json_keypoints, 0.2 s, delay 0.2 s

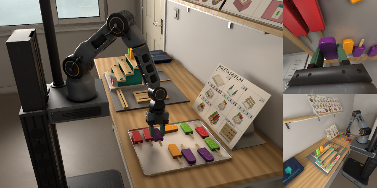R 371 -271 73, -7 -26 -96, 100 -6 -5, 39. Base. Camera 67 -1210 775, 22 87 -45, 97 -25 -1
{"arm": {"points": [379.6, -239.9, 188.8, 341.8, -269.0, 74.8, 401.0, -272.5, 71.5]}, "base": [0.0, 0.0, 0.000]}

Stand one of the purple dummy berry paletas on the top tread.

{"arm": {"points": [385.9, -115.5, 220.5, 350.7, -152.7, 109.2, 399.2, -162.2, 108.0]}}
